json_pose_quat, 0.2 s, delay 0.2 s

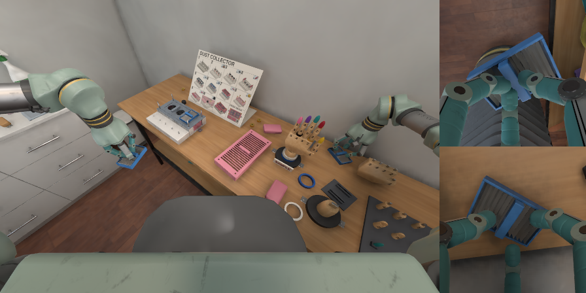R 505 -575 46, 0 0 -100, 98 20 0, 41, tips 0 -28 147, 25 14 147, -25 14 147. L 399 318 170, 0 0 -100, 97 -26 0, 6, tips 0 15 146, 6 -8 144, -6 -8 144. Base. Head 0 52. Camera 101 -1 591, 61 0 -79, 0 -100 0
{"right": {"position": [0.505, -0.575, 0.046], "rotation": [0.000, 0.633, 0.774, 0.000], "gripper": 0.041, "thumb": [0.000, -0.028, 0.147], "index": [0.025, 0.014, 0.147], "middle": [-0.025, 0.014, 0.147]}, "left": {"position": [0.399, 0.318, 0.170], "rotation": [0.001, -0.793, -0.610, 0.001], "gripper": 0.006, "thumb": [0.000, 0.015, 0.146], "index": [0.006, -0.008, 0.144], "middle": [-0.006, -0.008, 0.144]}, "base": [0.000, 0.000, 0.000], "head": [-0.001, 0.905]}

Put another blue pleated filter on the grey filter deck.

{"right": {"position": [0.505, -0.576, 0.029], "rotation": [0.001, 0.633, 0.774, 0.000], "gripper": 0.014, "thumb": [0.000, -0.014, 0.147], "index": [0.013, 0.007, 0.147], "middle": [-0.012, 0.007, 0.147]}, "left": {"gripper": 0.000, "thumb": [0.000, -0.005, 0.135], "index": [-0.009, 0.006, 0.132], "middle": [0.009, 0.006, 0.132]}}
